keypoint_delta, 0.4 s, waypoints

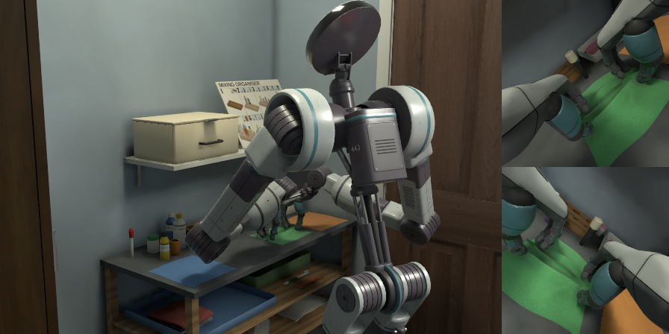R 175 694 2318, 0 100 1, -82 -1 57, 29, tips 21 33 153, 30 82 155, 6 83 155. L 73 697 2204, -1 100 1, 56 1 -83, 28, tips 21 -34 153, 29 -82 155, 6 -82 155. Base. Camera 718, 0 19 98, 100 0 0

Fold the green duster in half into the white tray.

R499507500497500503505500498t500499500i500500500m500499499 L501504500495501504500500496t500500500i500500499m499500500 B500500500
